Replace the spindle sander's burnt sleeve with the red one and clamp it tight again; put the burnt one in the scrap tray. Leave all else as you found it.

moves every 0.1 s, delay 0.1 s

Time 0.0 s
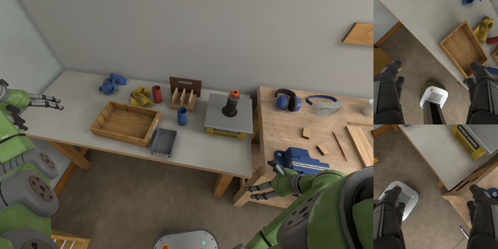C553 R574664307472588540573493568126t518426647i518574647m482574647r482426647e534636239 L357629359506595530582479553126t518574647i518426647m482426647r482574647e400605290

R501500499 L501499499
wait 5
Le500500500
Le500500500
Le500500500
Le505485495
Le507481493
Le508476492
Le510470490
Le511464488
Le513458487
Le515451485
Le516445484
Le515450485
Le514455486
L502498499e513459487
Le512462488
Le512462488
Re503506502 Le512462488
R500496502500501500500t500505500i500495500m500495500r500505500 L507499498501504501500t500495500i500505500m500505500r500495500e515467487
R496488508499502498500t500510500i500490500m500490500r500510500e508502500 L518499496501512504500t500489500i500511500m500511500r500489500e509512498
R492479515498503497500t500512500i500489500m500489500r500511500e513501501 L531500493503522507500t500488500i500512500m500512500r500488500e515525497
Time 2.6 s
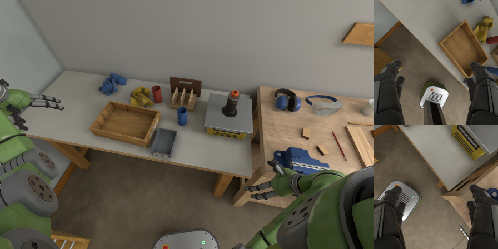C553 R573664307472588540574493567126t518427647i518573647m482573647r482427647e534638239 L358630359506595529583479551126t518573647i518427647m482427647r482573647e401605290

R489474519497505497500t500510500i500489500m500489500r500511500 L541505490503532509500t500490500i500511500m500511500r500489500
R488466524497506496500t500507500i500489500m500489500r500511500 L546499491504540511500t500493500i500511500m500511500r500489500
R486466528497507495500t500505500i500489500m500489500r500511500 L551503489504542512500t500495500i500511500m500511500r500489500
R486465531497507495500t500505500i500489500m500489500r500511500 L554503488503543512500t500495500i500511500m500511500r500489500
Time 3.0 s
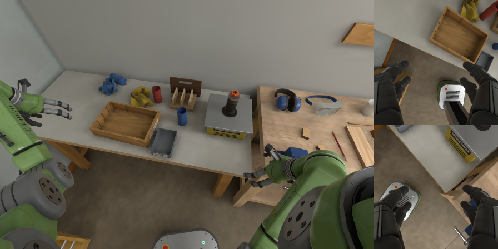C553 R569654315480591537578491563102t518441647i518559647m482559647r482441647e541637240 L372631356506594532599490512102t518559647i518441647m482441647r482559647e409616287

R486466532497507495500t500506500i500489500m500489500r500511500 L555503488502543512500t500494500i500511500m500511500r500489500
R486467534497506495500t500507500i500490500m500490500r500510500e517481532 L555503488502543512500t500493500i500504500m500504500r500496500e544468463
R486470535498506495500t500508500i500496500m500496500r500504500e512481535 L554503488502543512500t500492500i500504500m500504500r500496500e541472464
R487473533498507495500t500509500i500496500m500496500r500504500e507477532 L554503488502542512500i500501500m500501500r500500499e539472465
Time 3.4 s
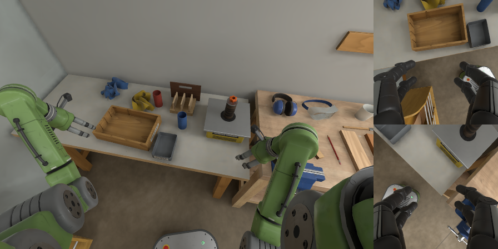C553 R563649329491594534583488555082t518448647i518546647m482546647r482454647e548635249 L394641352507593536588511453082t518552647i518454647m482454647r482546647e423630279

R488476529498507496500t500499500i500497500m500497500r500503500 L554501487501543513500t500495500i500514499m500514499r500486499e537467465
R490480524499506497500t500509499i500479497m500479497r500521497 L554500486500543513500t500502500i500501500m500501500r500499500e535463464
R493484519500504497500t500501500i500499500m500499500r500501500 L554499486499543513500t500497500i500499500m500499500e533459463
R496490512500503498500t500504500i500503500m500503500r500497500 L554499487499542514500i500495500m500495500r500505500e531456462
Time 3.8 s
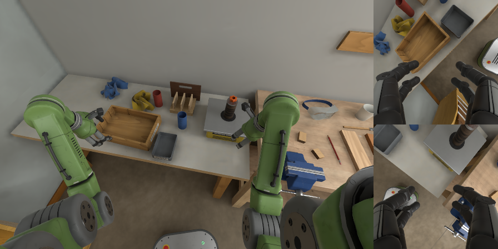C553 R558639342500595531587485548070t518453647i518539647m482539647r482461647e550626262 L416643348509591540543533416069t518546647i518461647m482461647r482539646e434638271

R499495505t500503500i500508501m500508501r500492501 L554500487499542515500r500502500e529452460
Rt500501500i500505500m500505500r500495500 L553500487499542515500e527448457
L553500488500542514500e523444454
L552500488501542515500e519453460
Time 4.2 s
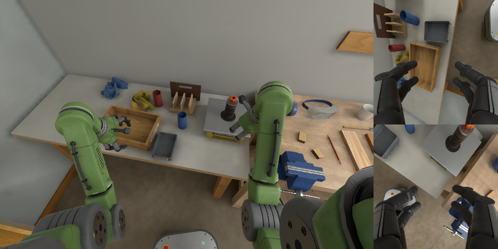C553 R556636346503595530588483545065t518459647i518540647m482540647r482460647e549624266 L438645344512591541481542411072t518544647i518456647m482456647r482544647e443642265

L552500489502542515500e517456461
L551501490503541515500e514460463
L552501490504541515500e511464466
L552502490506541515500e509468468
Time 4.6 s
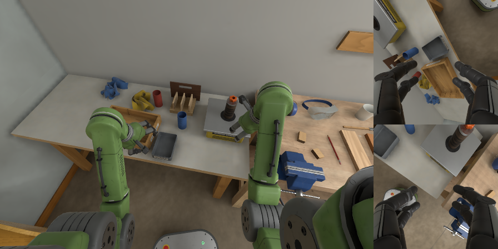C553 R556636346503595531588483545068t518458647i518542647m482542647r482458647e549624266 L460646340514591539427537443072t518544647i518456647m482456647r482544647e450643261

L551502490507540515500e508471472
L547501491507540515500e506474478
L542501492507540516500e505477483
L535501494506537515500e504480486
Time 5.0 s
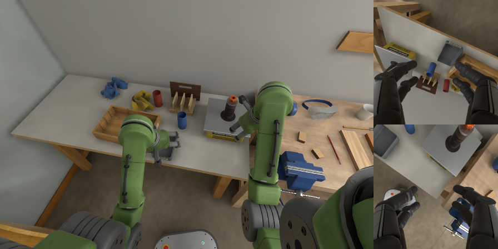C553 R556636346503595531588483545068t518458647i518542647m482542647r482458647e549624266 L481647336517590540402519497072t518544647i518456647m482456647r482544647e455644257

L527501495505529512500e502481488
L517500496503519507500e499483489
L508499497501509503500e497483489
R499499499 Le495483489
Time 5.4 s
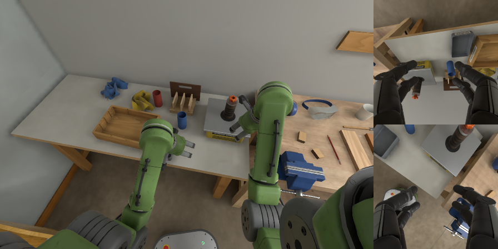C553 R556636346503595531588483545068t518458647i518542647m482542647r482458647e549624266 L493648334518590540408501539072t518544647i518456647m482456647r482544647e458644257

L499498499500500500500e495483489
Le495483489
Le495483489
Le495483489
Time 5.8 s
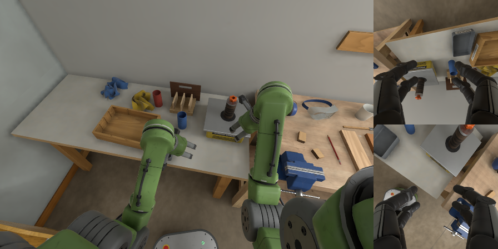C553 R556636346503595531588483545068t518458647i518542647m482542647r482458647e549624266 L494648334518590540409500541072t518544647i518456647m482456647r482544647e459644257

Le495483489
Le495483489
Le495483489
R499499498 Le495483489
Le495483489
R499499498 Le495483489
Le495483489
Le495483489
Le495483489
Le495483489
Le495483489
R500496499 L500496500
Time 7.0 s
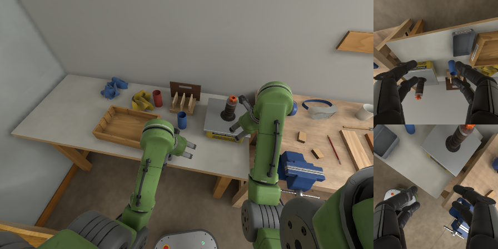C553 R556636346503595531588483545068t518458647i518542647m482542647r482458647e549624266 L493648334518590540409500541072t518544647i518456647m482456647r482544647e459644257

hold
hold
L499500498 B505501498
B514503493
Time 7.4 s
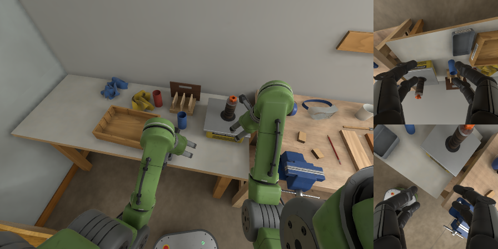C553 R556635346503595530588483545068t518458647i518542647m482542647r482458647e549623266 L494647334518590540409500541072t518544647i518456647m482456647r482544647e459643258

B525505488
B535506484
R497502505 B543508480
B549509476
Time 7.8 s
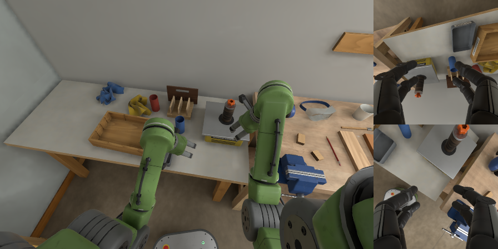C553 R556635347502595531588483545068t518458647i518542647m482542647r482458647e549623266 L493647335518590540409500541072t518544647i518456647m482456647r482544647e459644257

B553509475
B554509474
B552509475
B549509477
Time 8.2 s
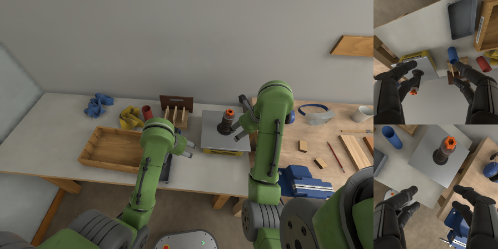C553 R556636345503595530588483545068t518458647i518542647m482542647r482458647e550623263 L494647334518590540409500541072t518544647i518456647m482456647r482544647e460643254

B543508480
B535506483
B525504488
B515503493
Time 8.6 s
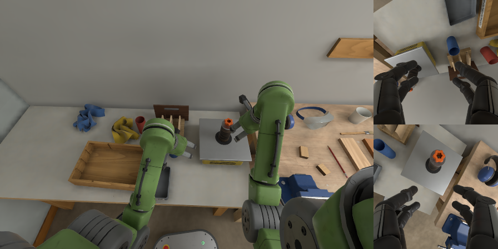C553 R557635345503595530588483545068t518458647i518542647m482542647r482458647e550623263 L494647333518590540409500541072t518544647i518456647m482456647r482544647e460643254

hold
hold
hold
hold
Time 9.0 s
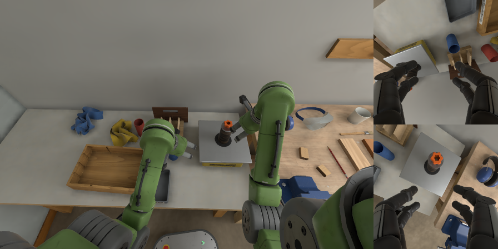C553 R556635345503595531588483545068t518458647i518542647m482542647r482458647e549623265 L494647333518590540409500541072t518544647i518456647m482456647r482544647e459644257

hold
hold
hold
hold
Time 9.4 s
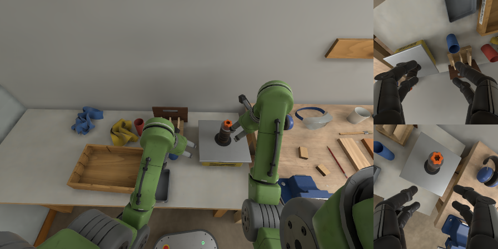C553 R556636346503595530588483545068t518458647i518542647m482542647r482458647e549623266 L493647334518590540409500541072t518544647i518456647m482456647r482544647e459643257

hold
R497501508497506501500
R494506520494511502500
R492511527492514503500e499479527 L499500501
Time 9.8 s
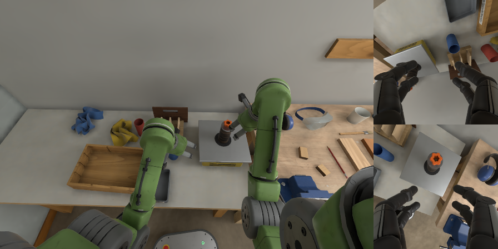C553 R556636349503596528590485541068t518458647i518542647m482542647r482458647e549622268 L493647334518590540409500541072t518544647i518456647m482456647r482544647e459643258

R491513529491515503500e498476527
R491512528492516503500e498476529
R492511527492516503500e499477530
R492511526492516503500e499476532
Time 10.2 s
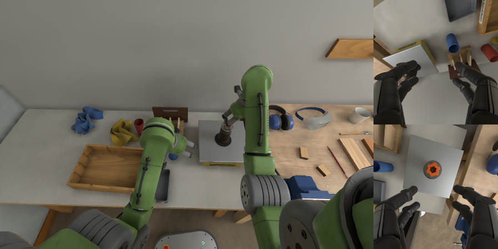C553 R552642359503599513597494522068t518458647i518542647m482542647r482458647e549613279 L493647334518590540409500541072t518544647i518456647m482456647r482544647e459643257

R492511526493515503500e499478533
R493510523494513503500
R495508519495511502500
R497504511498507501500
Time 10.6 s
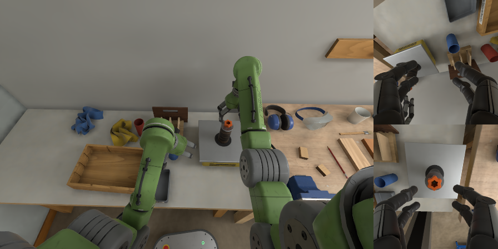C553 R549647370501600501600499502068t518458647i518542647m482542647r482458647e548603293 L493647334518590540409500541072t518544647i518456647m482456647r482544647e459643257

R498501503
hold
hold
hold
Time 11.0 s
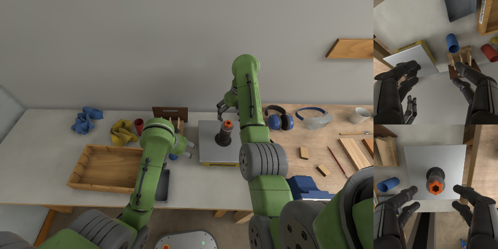C553 R549647372500600500600500498068t518458647i518542647m482542647r482458647e548602296 L493647333518590540409500541072t518544647i518456647m482456647r482544647e459643257

hold
R499501500
R499502500
hold
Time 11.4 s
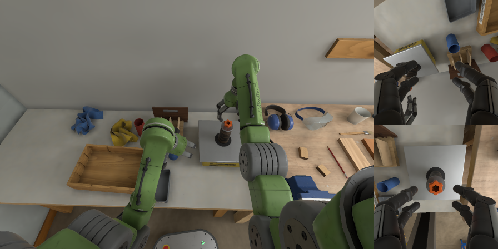C553 R549648372500600500600500498068t518458647i518542647m482542647r482458647e548602296 L493647334518590540409500541072t518544647i518456647m482456647r482544647e459643257

hold
hold
R500508498t500504500i500496500m500496500r500504500
R500516499t500509500i500491500m500491500r500509500
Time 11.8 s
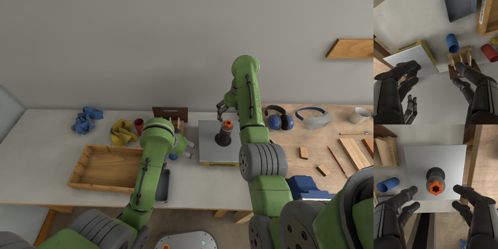C553 R549648372500600501600500498068t518458647i518542647m482542647r482458647e548602296 L493647334518590540409500541072t518544647i518456647m482456647r482544647e459643257

R500520499t500503500i500495500m500495500r500505500
R500518500t500515497i500478496m500478496r500522496
R499516499t500503500i500497500m500497500r500503500
R499512498t500505500i500497500m500497500r500503500
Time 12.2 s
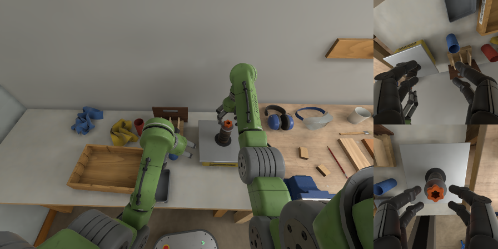C553 R549657372500600500600500498043t518469646i518528646m482528646r482472646e548606296 L493647334518590540409500541072t518544647i518456647m482456647r482544647e459643257

R499507498
hold
hold
hold
Rt500505500i500496500m500496500r500504500
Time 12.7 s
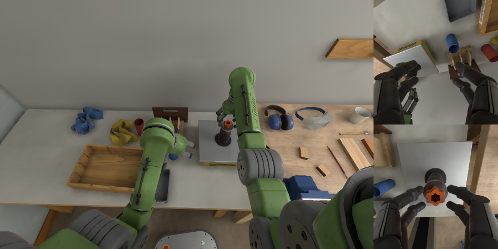C553 R549659372500600500600500498044t518470647i518530646m482530646r482470646e548608295 L493647334518590540409500541072t518544647i518456647m482456647r482544647e459643257

hold
Rt500505500i500496500m500496500r500504500
Rt500505500i500496500m500496500r500504500
Rt500505500i500496500m500496500r500504500
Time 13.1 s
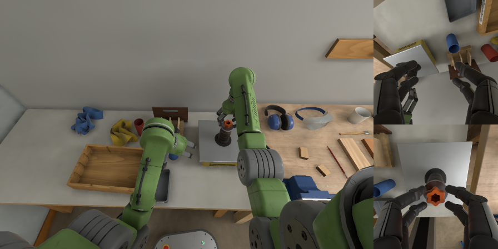C553 R549659372500600500600500498035t518475646i518526646m482526646r482474646e548608295 L493647334518590540409500541072t518544647i518456647m482456647r482544647e459643257

Rt500505500i500496500m500496500r500504500
Rt500505500i500496500m500496500r500504500
Rt500505500i500496500m500496500r500504500
Rt500502500i500496500m500496500r500504500
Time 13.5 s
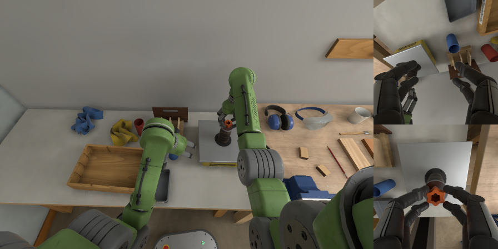C553 R549659372500600500600500498024t518481647i518522646m482521646r482478646e548608295 L493647334518590540409500541072t518544647i518456647m482456647r482544647e459643257

Rt500499499i500496500m500496500r500504500
Rt500499499i500496500m500496500r500504500
Rt500499500i500501500m500496500r500504500
R500499499500488500500t500506498i500492497m500492497r500508497
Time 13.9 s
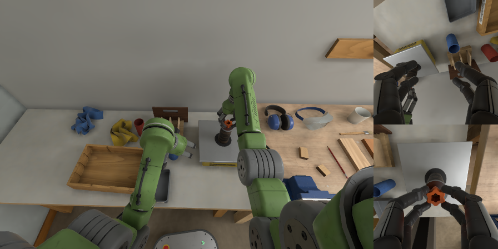C553 R549659372500600500600500498022t518480646i518518647m482518647r482482647e548608295 L493647334518590540409500541072t518544647i518456647m482456647r482544647e459643257

R499499499500466500500t500518493i500476489m500476489r500525489
R500499499500449500500t500524489i500467483m500468483r500533482
R500498499500443500500t500523489i500466482m500467482r500534481
R500498499500443500500t500525487i500463479m500465479r500538478
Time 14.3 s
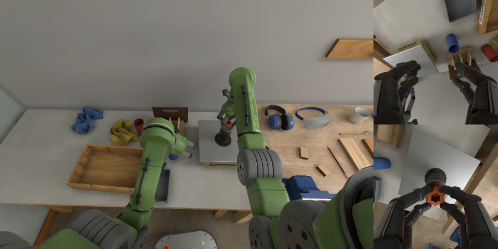C553 R549659372500600500588500548016t519484645i518516645m482515645r482483646e548610295 L493647334518590540409500541072t518544647i518456647m482456647r482544647e459643257

R499498499500442500500t499528485i500460475m500462475r500541474e500510504
R499497498500442500500t499529484i500459473m500460474r500543472
R499497499500443500500m500460473r500542472
R499497499500443500500i500458473
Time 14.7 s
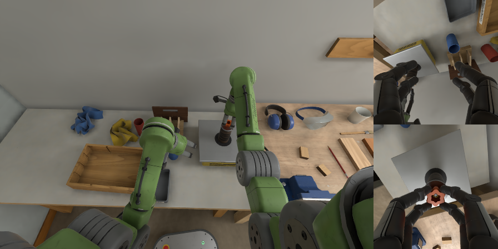C553 R549659372500600500524500597015t519485645i518516645m482515645r482484646e548613296 L493646334518590540409500541072t518544647i518456647m482456647r482544647e459643257

R499497498500442500500
R499497498500442500500e500509505
R499497498500443500500 Le499497499
R500497498500443500500
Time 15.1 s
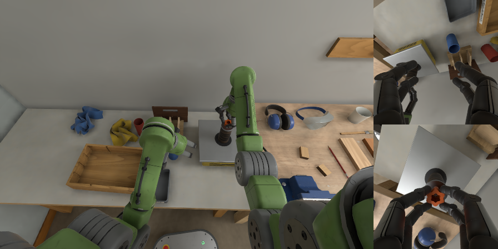C553 R549658372500600500444500583015t519485645i518516645m482515645r482484646e548615297 L493646333518590540409500541072t518544647i518456647m482456647r482544647e459643257

R500497498500443500500
R500497498501442500500e500500503
R500497498501442500500
R500497498500443500500e500497502
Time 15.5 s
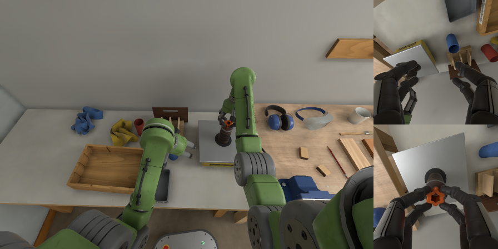C553 R549659372499600500401499514015t519485645i518516645m482515645r482484646e549619298 L493647333518590540409500541072t518544647i518456647m482456647r482544647e459643257

R500497498500443499500
R500496498500443500500e499497502
R500496498500442500500e500497502
R500496498501442500500e500498502
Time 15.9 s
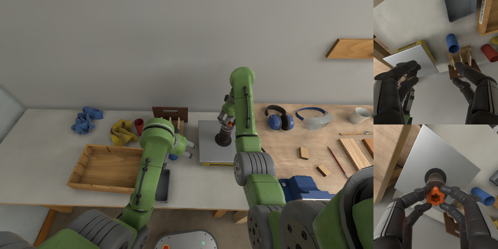C553 R549659372500600499422499437015t519485645i518516645m482515645r482484646e548618298 L493647333518590540409500541072t518544647i518456647m482456647r482544647e459643257

R500496499501442500500e500499501
R500496499501443500500e500497502
R500496499500443500500e500499502
R500496499500442500500e500499502
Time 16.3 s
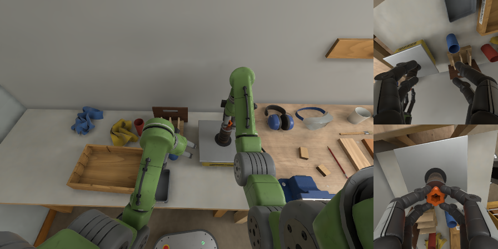C553 R549659372500600500494500400015t519485645i518516645m482515645r482484646e548618298 L493647333518590540409500541072t518544647i518456647m482456647r482544647e459643257

R500496499501442500500
R500496499501455500500
R500496499500477500500
hold
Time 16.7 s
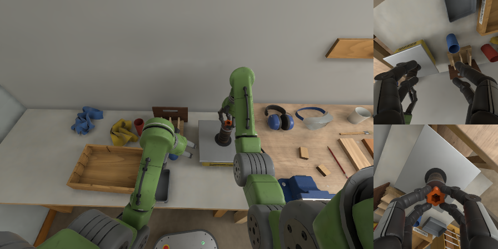C553 R549659372500600500561500420015t519485645i518516645m482515645r482484646e548619298 L493647333518590540409500541072t518544647i518456647m482456647r482544647e459643257

hold
Rt499522489i501467481m501468482r501534481
Rt500508497i500487495m500488495r500513495
Rt500499500i500500501m500501500r500499500
Rt500499500i500501500
Rt500498500i500501500m500501500r500499500
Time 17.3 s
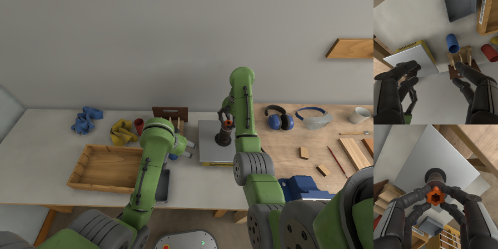C553 R549659372500600500562499422019t519483646i518518646m482517646r482482646e548619298 L493647334518590540409500541072t518544647i518456647m482456647r482544647e459643257

Ri500501499m500501499r500499499
Rt500494500i500505500m500506500r500495500
Rt499491500i500509500m500510500r500491500
Ri500508500m500510500
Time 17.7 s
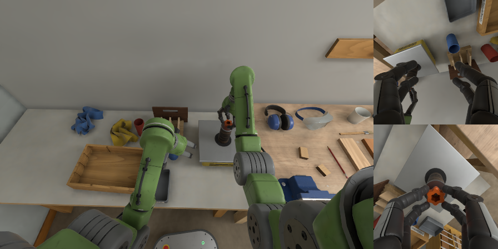C553 R549658372500600500562500422026t519479646i518521646m482520646r482479646e548619299 L493647334518590540409500541072t518544647i518456647m482456647r482544647e459643257

Ri500505500m500506500r500495500
R499499499500504500500t500499500
R499499498500523500500t500500501m500500501
R500499498501543500500t500500501
